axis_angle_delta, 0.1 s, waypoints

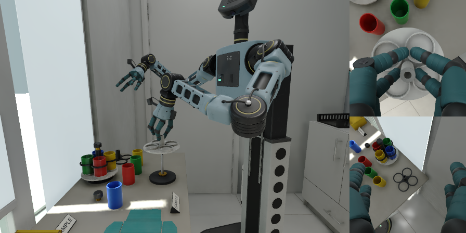R 546 -299 368, 61 45 -65, 53 -84 -8, 112, tips 19 -66 131, 19 66 131, -19 66 131, -19 -66 131. L 447 53 187, 22 -26 -94, -75 -66 1, 0, tips 19 11 128, 19 -6 127, -19 -17 130, -19 17 131. Base. Camera 587 844 411, -25 -95 -19, -97 26 -2

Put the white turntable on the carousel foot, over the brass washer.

right position: 0.0 0.0 0.0; index: 0.0 0.0 0.0; middle: 0.0 0.0 0.0
left position: 0.0 0.0 -3.1; rotation: 0.44 -0.90 -0.03 0.7; thumb: 0.0 0.0 0.0; index: 0.0 0.0 0.0; middle: 0.0 1.2 -0.4; ring: 0.0 -1.2 -0.4
base: 0.0 0.0 0.0
